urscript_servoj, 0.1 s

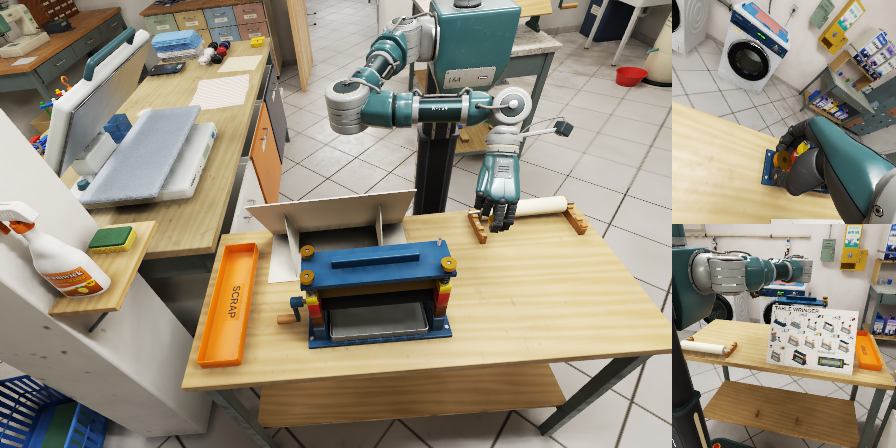R joints 86 28 -87 108 48 -92 90, 561 -9 1088, 3 -1 -100, 98 -21 3, 22, tips 16 28 124, 24 65 125, 6 66 125, -10 42 58, -21 41 52. Torso joints 794. Base. Camera 1090 -277 1630, -70 -10 -71, -4 99 -10
servoj([1.5001, 0.4949, -1.5262, 1.8820, 0.8368, -1.6116, 1.5699])
rq_move(195)
set_thumb([0.016, 0.028, 0.124])
set_index([0.024, 0.065, 0.125])
set_middle([0.006, 0.066, 0.125])
set_ring([-0.010, 0.042, 0.058])
set_little([-0.021, 0.041, 0.052])
set_torso([0.794])
set_base([0.000, 0.000, 0.0000])

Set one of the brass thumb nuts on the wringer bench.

servoj([1.4326, 0.3866, -1.5857, 1.8577, 0.7522, -1.5479, 1.5790])
rq_move(234)
set_thumb([0.016, 0.033, 0.123])
set_index([0.024, 0.064, 0.124])
set_middle([0.006, 0.063, 0.124])
set_torso([0.796])
set_base([0.000, 0.000, 0.0003])
